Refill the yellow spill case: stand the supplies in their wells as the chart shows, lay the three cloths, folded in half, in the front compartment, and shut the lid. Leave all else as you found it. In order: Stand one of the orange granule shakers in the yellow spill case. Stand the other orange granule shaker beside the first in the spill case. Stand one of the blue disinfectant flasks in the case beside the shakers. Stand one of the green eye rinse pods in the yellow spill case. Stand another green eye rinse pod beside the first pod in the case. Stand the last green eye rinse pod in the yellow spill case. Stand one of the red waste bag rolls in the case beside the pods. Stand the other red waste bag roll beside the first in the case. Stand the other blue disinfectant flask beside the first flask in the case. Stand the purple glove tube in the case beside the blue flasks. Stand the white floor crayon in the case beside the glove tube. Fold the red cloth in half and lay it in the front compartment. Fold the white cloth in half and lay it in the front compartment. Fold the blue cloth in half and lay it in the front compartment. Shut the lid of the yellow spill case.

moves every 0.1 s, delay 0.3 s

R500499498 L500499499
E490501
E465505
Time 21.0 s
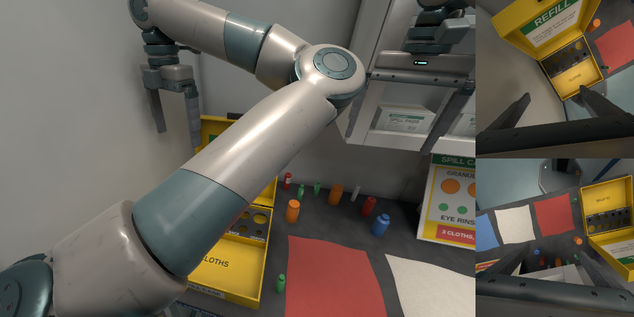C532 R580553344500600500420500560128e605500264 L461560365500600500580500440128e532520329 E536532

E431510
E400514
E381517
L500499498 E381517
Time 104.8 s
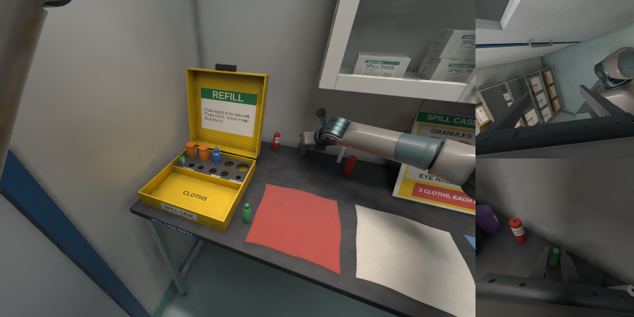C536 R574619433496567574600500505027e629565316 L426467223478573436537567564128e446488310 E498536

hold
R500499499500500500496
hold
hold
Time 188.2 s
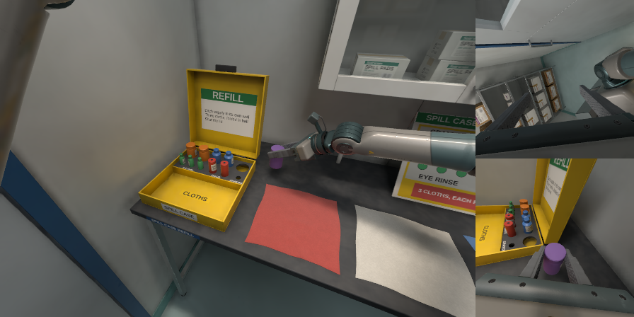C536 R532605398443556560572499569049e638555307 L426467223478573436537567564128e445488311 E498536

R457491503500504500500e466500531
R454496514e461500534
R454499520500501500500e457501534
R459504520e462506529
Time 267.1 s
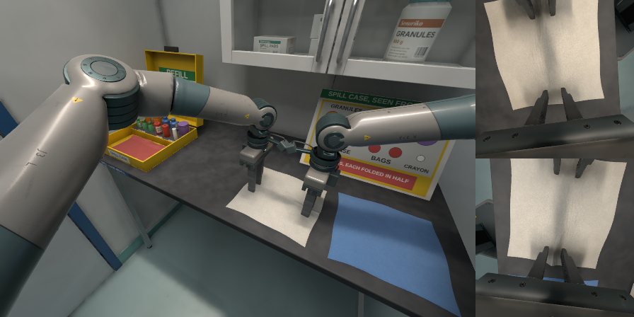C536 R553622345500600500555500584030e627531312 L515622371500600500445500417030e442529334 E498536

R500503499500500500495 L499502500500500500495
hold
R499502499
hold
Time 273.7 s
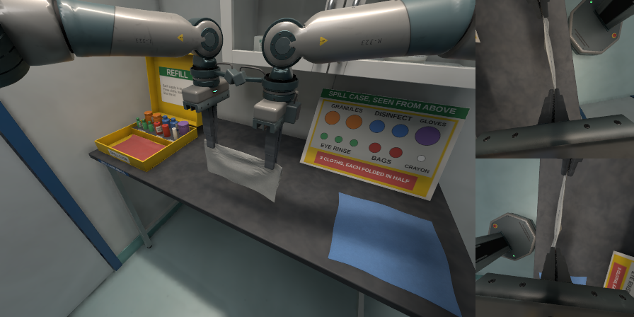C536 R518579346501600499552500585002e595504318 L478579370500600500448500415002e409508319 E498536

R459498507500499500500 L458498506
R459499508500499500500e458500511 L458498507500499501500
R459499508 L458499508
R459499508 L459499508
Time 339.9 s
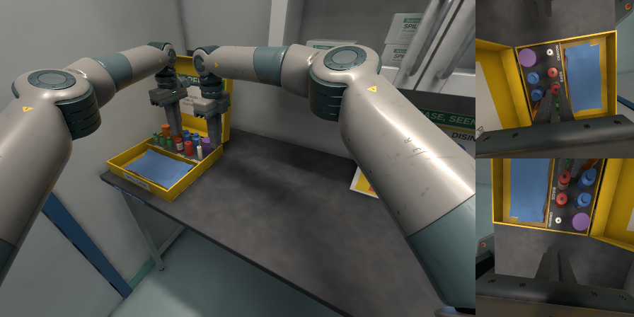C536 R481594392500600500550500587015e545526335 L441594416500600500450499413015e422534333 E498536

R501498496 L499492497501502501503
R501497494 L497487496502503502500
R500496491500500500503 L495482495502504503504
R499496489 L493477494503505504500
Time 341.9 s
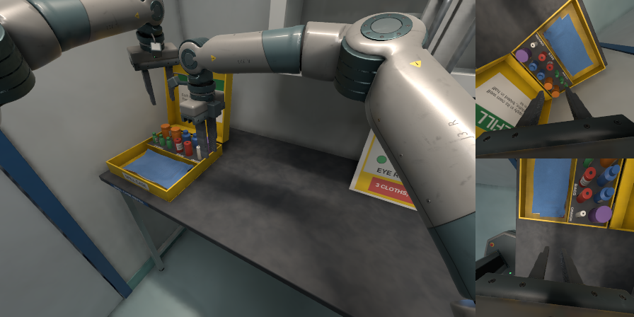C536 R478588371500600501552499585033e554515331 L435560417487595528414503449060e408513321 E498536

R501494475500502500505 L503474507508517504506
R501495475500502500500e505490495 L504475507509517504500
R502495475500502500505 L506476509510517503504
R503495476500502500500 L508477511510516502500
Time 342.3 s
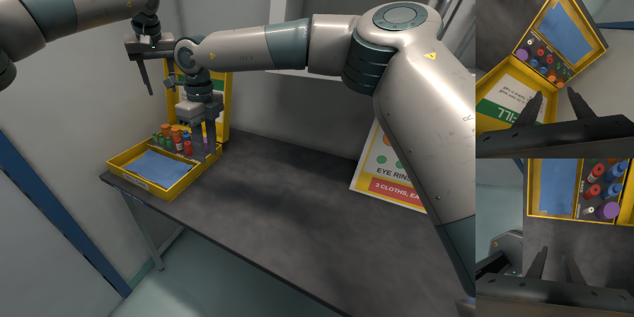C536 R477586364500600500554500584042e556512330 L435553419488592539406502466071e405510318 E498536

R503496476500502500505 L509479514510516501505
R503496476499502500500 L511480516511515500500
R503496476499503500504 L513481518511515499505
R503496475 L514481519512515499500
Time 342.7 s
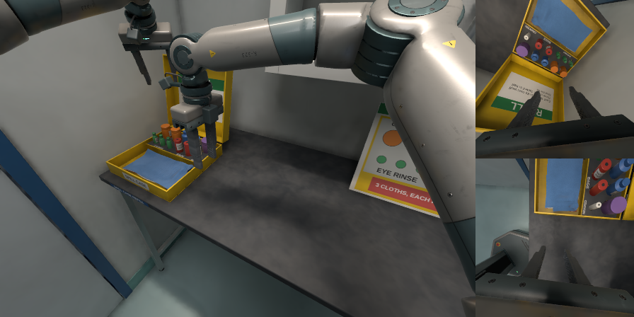C536 R478585357500600501556499583052e558508328 L437545422493587549401502484080e401509317 E498536

R503496475500502500505 L514481519512515498505
R503496475500502500500 L514481519512516498500
R503496475500502500505 L514481519512516498504
R503496475500503501500 L515481519512516498500
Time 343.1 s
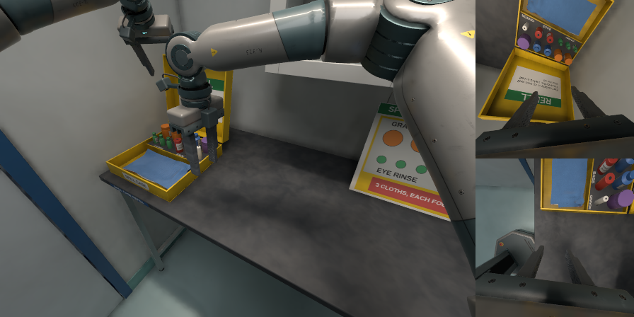C536 R478584349500600500558500582061e560505327 L441540428503580559400503500090e399510316 E498536

R503496475500503500504 L515482519512515498505
R503496476 L515482519512515498500
R503496476500502500504e502491494 L515481518513515498504
R503496477500502500500e503491494 L514482517512515498500
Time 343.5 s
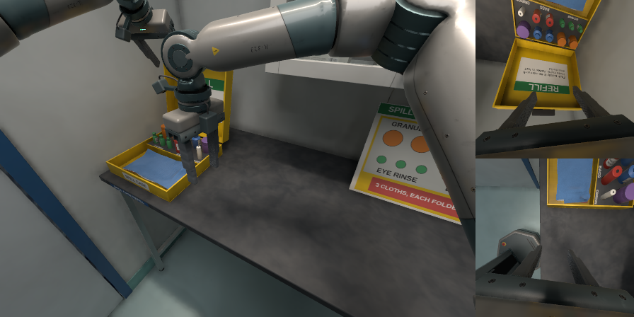C536 R479583342500600500560500580070e562502325 L445534434516572567402505518099e397513317 E498536

R503497478499502500503e503492495 L514483515511514498503
R503497480499502500500 L512484514510512498500
R502497483 L512487512509511498500
R502498485500502500500 L510489510507509499500
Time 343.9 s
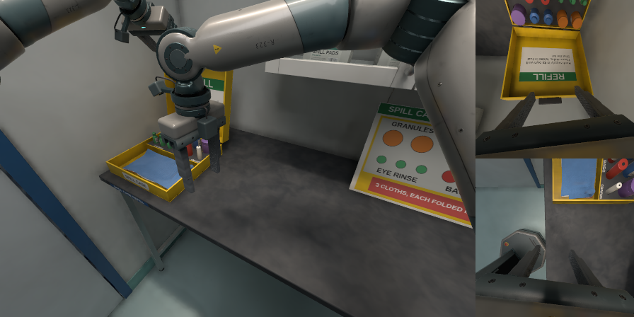C536 R480582335500600501562499579077e562499323 L449529440528563572406503534105e397517319 E498536

R502498488500501500503 L508490508506507499500
R502498490 L507492505505506499500
R502498492 L505493504504504499503
hold
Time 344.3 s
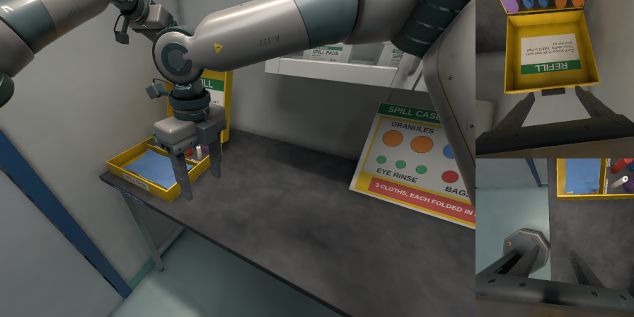C536 R480582330500600500563500577080e563497321 L452525445538556573411501545105e399520321 E498536

hold
hold
hold
hold
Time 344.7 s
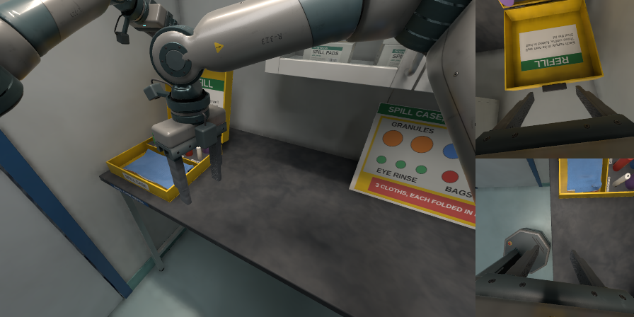C536 R480582328500600500563500577080e563496321 L453524446542553574413500549108e400521322 E498536

hold
hold
hold
L502499499
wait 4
L503500500
L504501501500501501497
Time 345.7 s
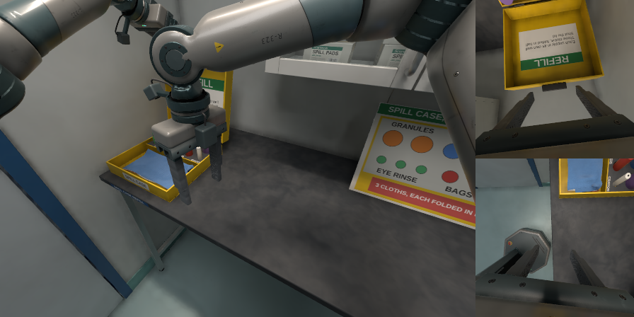C536 R480582327500600500563500577080e563496321 L454524447542553574413500549108e400521322 E498536

L505503504
L506504506500500500497
L508506509500500500500
L510507512500500500497
L511508513
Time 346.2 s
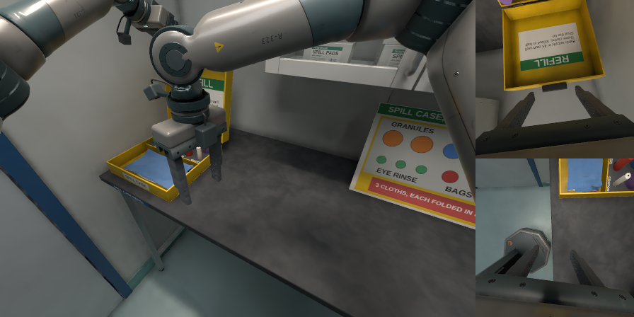C536 R480582328500600500563500577080e563496321 L454525448542553573413500550102e401521323 E498536

L511509514500500500497
L511509514
L510509514
L509508512
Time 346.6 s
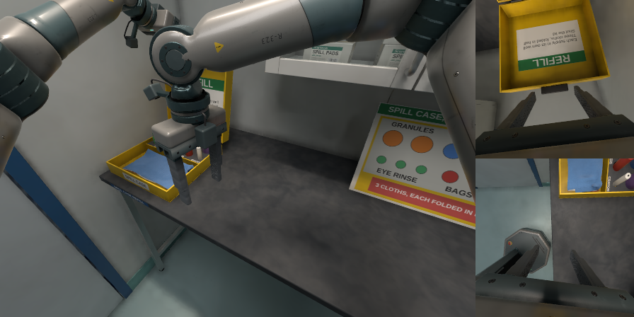C536 R480582327500600500563500577080e563496321 L457527452542553573413500550096e408523326 E498536

L508507510
L507505507
L505504505501500501497
hold
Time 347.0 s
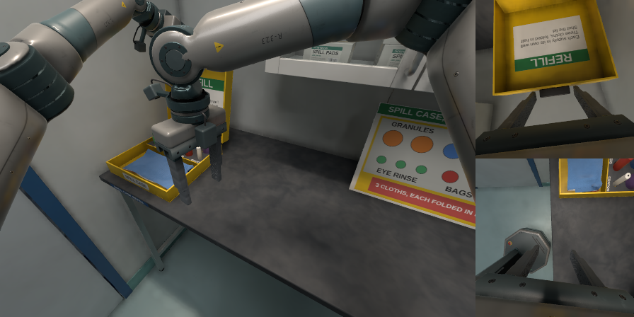C536 R480582327500600500563500577080e563496321 L460531457543553573413500550096e416524329 E498536

hold
L501501499
L501501498500500500495
hold
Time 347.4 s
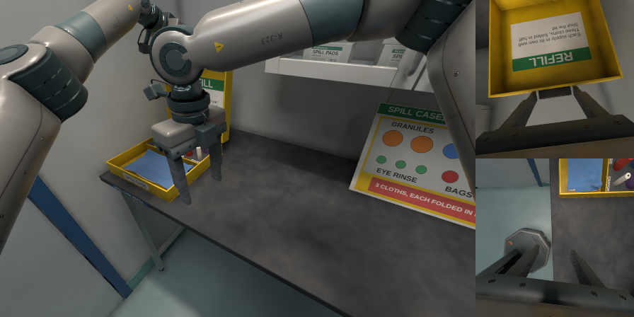C536 R480582327500600500563500577080e563496321 L461531459542553573414500550093e419525330 E498536

L501501498500500500495
hold
L500500498500500501495
hold
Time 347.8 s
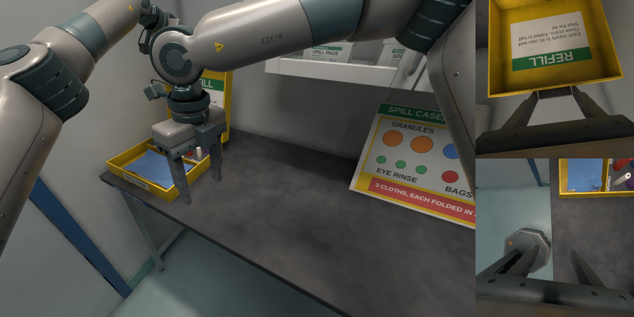C536 R480582327500600500563500577080e563496321 L461531459543553574413500550083e420525330 E498536

L501500497500500501495
hold
hold
hold
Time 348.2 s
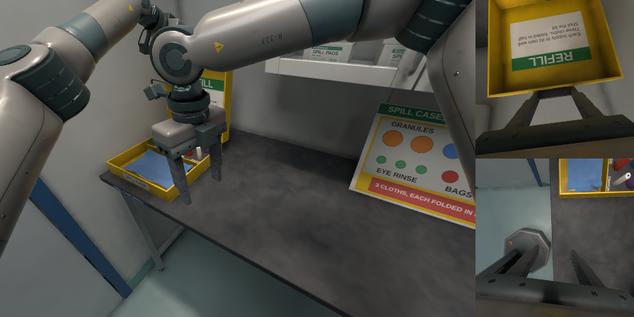C536 R480582327500600500563500577080e563496321 L461531459542553574413500550080e420525330 E498536

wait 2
L500500496
L499501494499500501500
L498501492
L497500490
L496500489
L496500488
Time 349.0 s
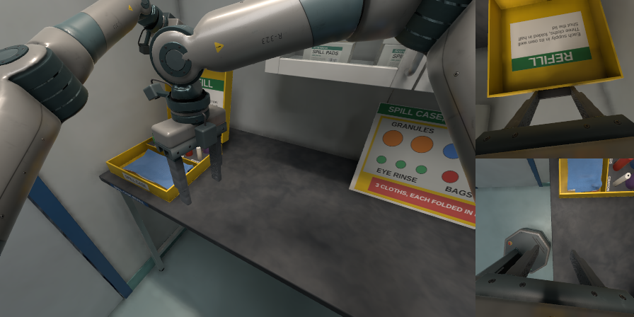C536 R480582327500600500563500577080e563496321 L461531459542553574413500550080e418525329 E498536

L496500488
L496500488
L496500489497501502500
L496500489
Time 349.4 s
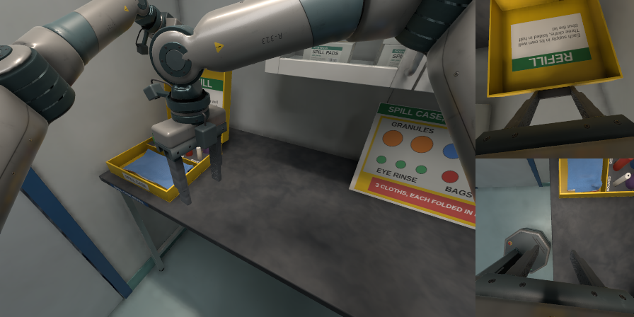C536 R480582327500600500563500577080e563496321 L460531457542552574413500549080e413525328 E498536

L496501489
L497501489
L497501490
L498501492
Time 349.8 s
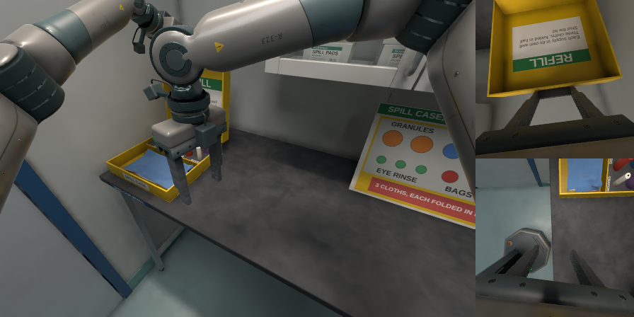C536 R480582327500600500563500577080e563496321 L458530455542553574413500549080e410525327 E498536

hold
hold
hold
L499503494497501502500
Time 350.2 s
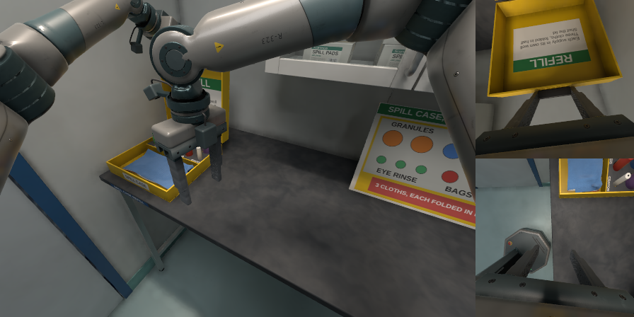C536 R480582327500600500563500577080e563496321 L458530453542553574413500549080e407524326 E498536

L498503492
L496503490496501503500
L495503488
L494502486
L493502484497502502500
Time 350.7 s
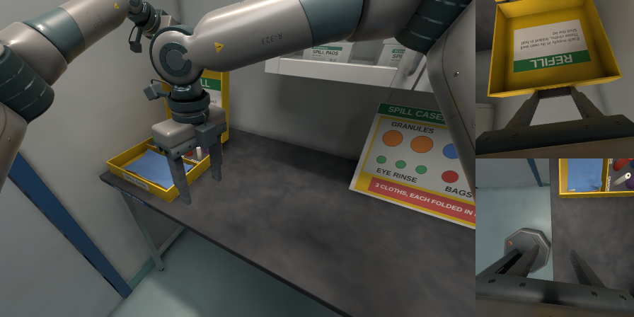C536 R480582327500600500563500577080e563496321 L457530452542554574413500549080e406524326 E498536

L492502482
L490502480497502502500
L489502478496502503500
L488503476
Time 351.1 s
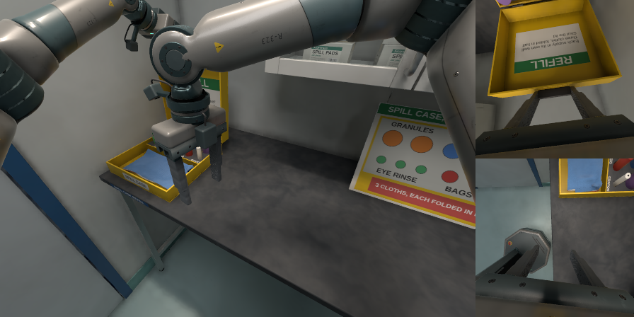C536 R480582328500600500563500577080e563496321 L455529449541555573413500549080e402523324 E498536

L486503473496501503500e480495489
L485504471496501503500e477495486
L484504469
L483505469496502503500
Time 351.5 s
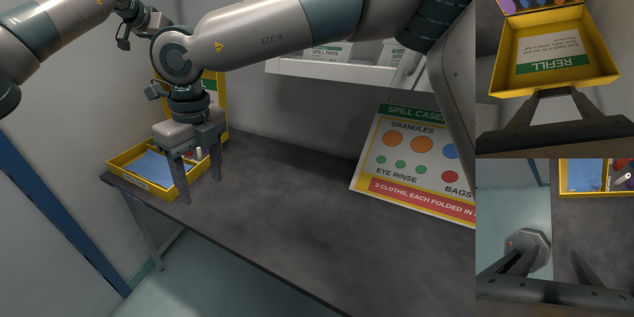C536 R480582328500600500563500577080e563497321 L452529443541556572413500549080e394522320 E498536

L483506469496502503500
L483507469496502503500
L483507469496501503500
L483508469496501503500
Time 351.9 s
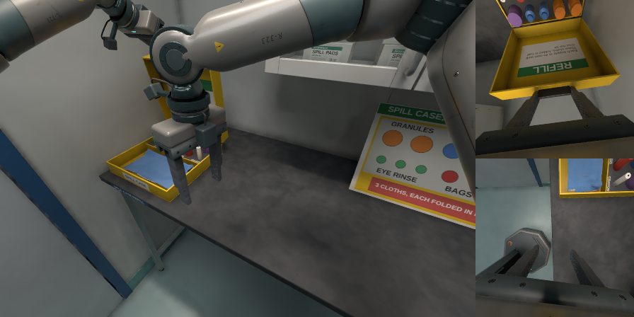C536 R480581328500600500563500577080e563496321 L447529435540558571413500549080e385521314 E498536

L483509470
L483509471497502502500
L484509473497502502500
L485509474
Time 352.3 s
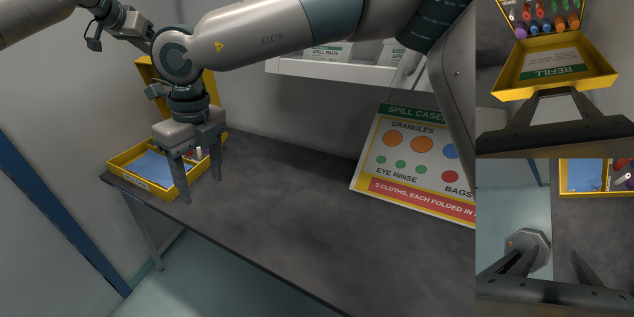C536 R480582328500600500563500577080e563497321 L442531426539561569413500549080e377521309 E498536

L486508477497501502500
L487508479497501502500
L489507481
L490506483
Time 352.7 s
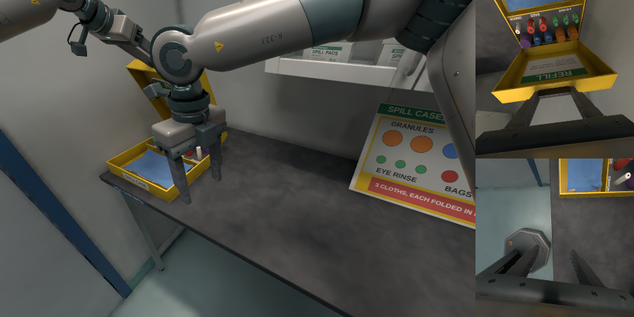C536 R480581328500600500563500577080e563497321 L438534418538563568413500549080e370523303 E498536

L491505486
L492503488498502501500
L493502490
L494501492
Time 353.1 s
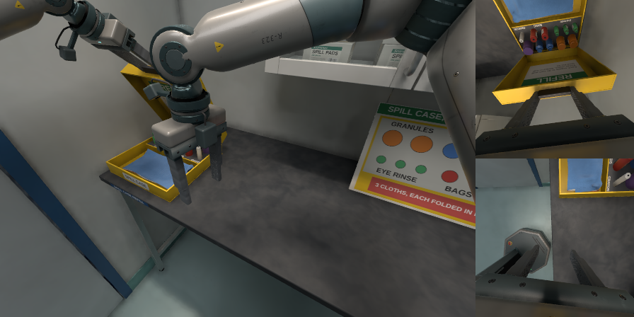C536 R480582328500600500563500577080e563497321 L435537413538564567413500549080e367523301 E498536

hold
hold
hold
hold
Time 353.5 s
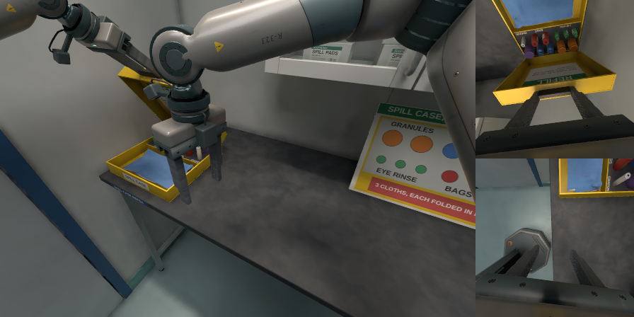C536 R480582328500600500563500577080e563496321 L433538410537565566413500549080e365524299 E498536

L497498497500501500500
L497499497
L496500495
L496500494500501500500
L495501492
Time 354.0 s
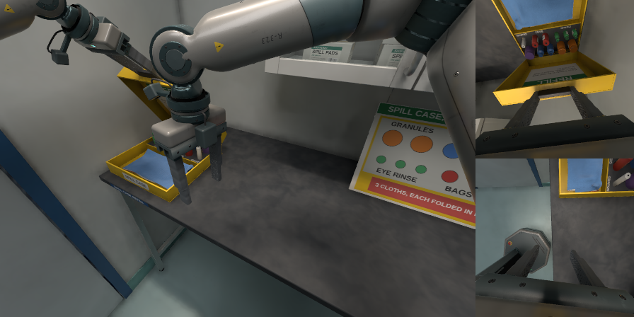C536 R480582328500600500563500577080e563496321 L433538410537565566413500550080e364525298 E498536

L495502490e495500494
L494504488499501501500
L493504487498501501500
L492506485
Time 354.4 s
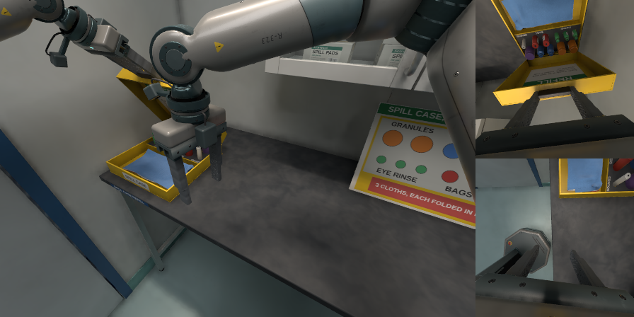C536 R480582328500600500563500577080e563496321 L433539409538565566413500550080e363525297 E498536

L492507484
L491508483498501501500
L490509482
L489510481498502501500
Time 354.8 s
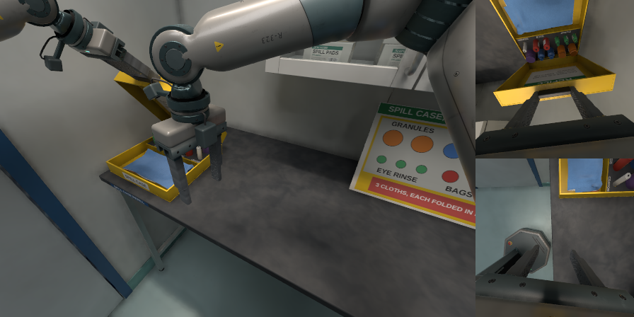C536 R480581328500600500563500577080e563496321 L431541405537565566413500549080e361525294 E498536

L489512480498502501500
L488513479497502502500
L488515477
L487516477
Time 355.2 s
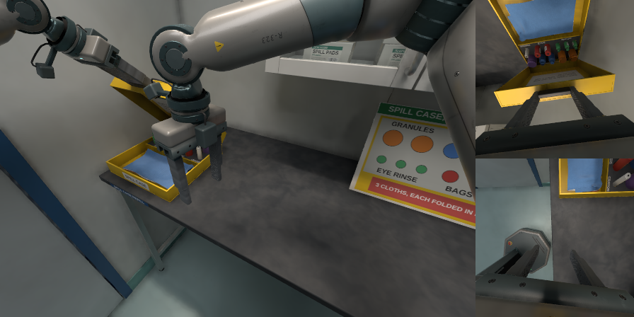C536 R480581328500600500563500577080e563496321 L428545400537566565413500549080e356528290 E498536

L487517477497501501500
L487518477497501501500
L488518478497501501500
L488519479497501502500
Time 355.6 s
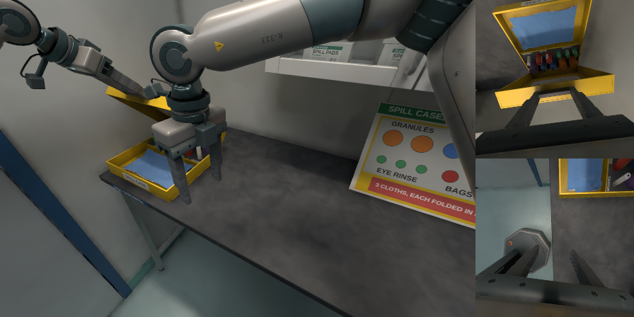C536 R480581328500600500563500577080e563496321 L425551394536568564413499550080e352531285 E498536

L488519479
L488520479497502502500
L488521480
L488521480497502501500e491508486
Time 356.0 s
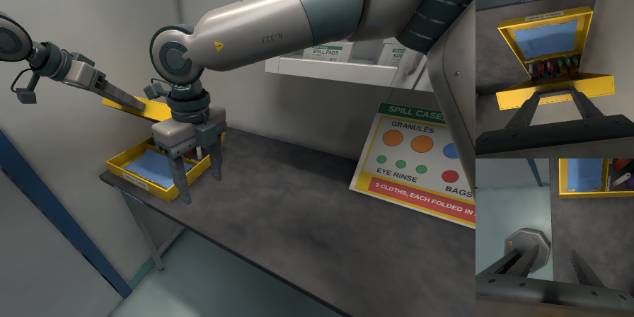C536 R480581328500600500563500577080e563496321 L422556389535569563413500549080e349534281 E498536

L489521481497501501500
L489522482497501501500
L489523482496501501500
L490524483
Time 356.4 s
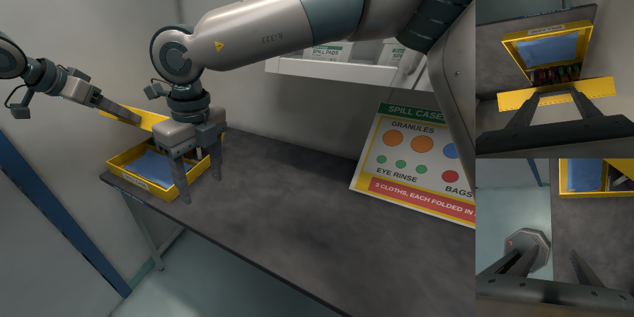C536 R480581328500600500563500577080e563496321 L419564384534571561413499550080e346537277 E498536

L490524483496501501500
L491525484
L491526485496501502500
L492526486
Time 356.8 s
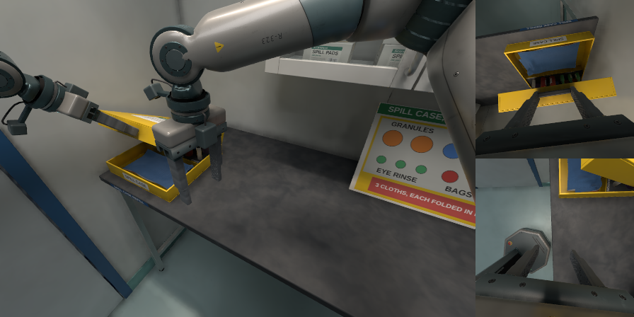C536 R480582328500600500563500577080e563496321 L416572380534572560413499549080e343541273 E498536

L492527487496502502500
L493526488
L493525489497502502500
L494524490
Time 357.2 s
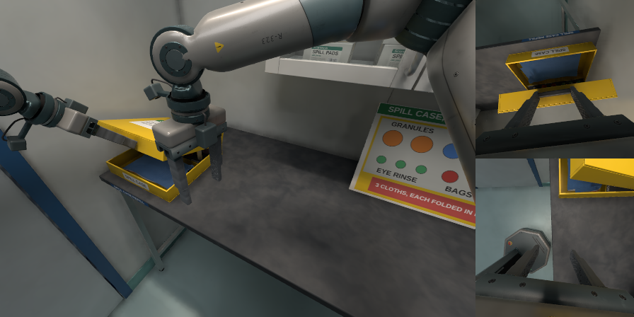C536 R480582328500600500563500577080e563497321 L414581375533574558413500549080e341545269 E498536

L494522491497502502500
L495521492
L495519492
L496517493498502501500e500502499
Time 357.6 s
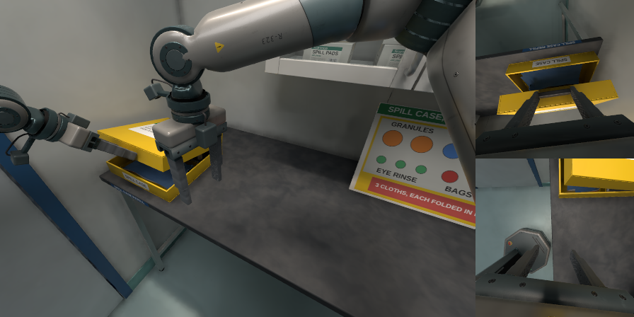C536 R480582328500600500563500577080e563497321 L412589373532575557413500549080e339548267 E498536

L496515494497501501500
L497513495
L497511495
L497510496498502501500
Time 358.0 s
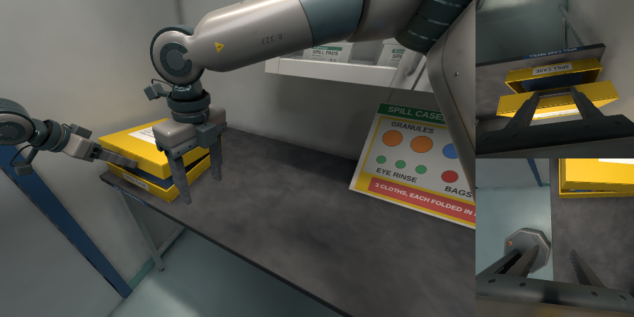C536 R480582328500600500563500577080e563497321 L412595372532576556413500549080e339549266 E498536

L497509496
L498506496
L498504496
hold
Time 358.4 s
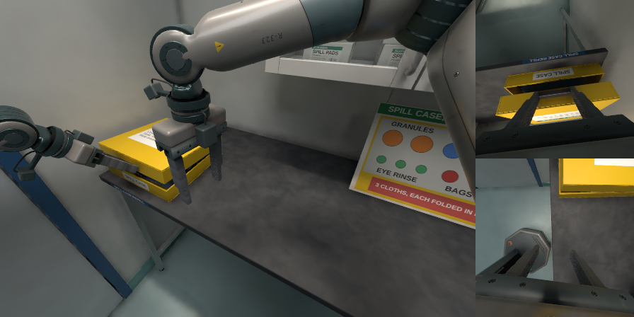C536 R480581328500600500563500577080e563496321 L411599371531577555413500549080e339550266 E498536

L498501497
hold
hold
L498499497499501501500
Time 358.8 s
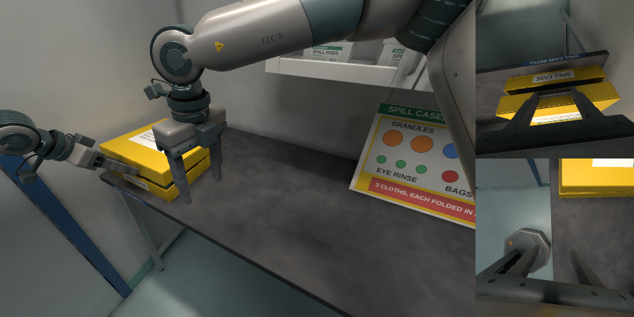C536 R480581328500600500563500577080e563496321 L411601371531577555413500549080e339550265 E498536

L499501497
L499502497
L499504497
L499506498
L499507498
L500508498
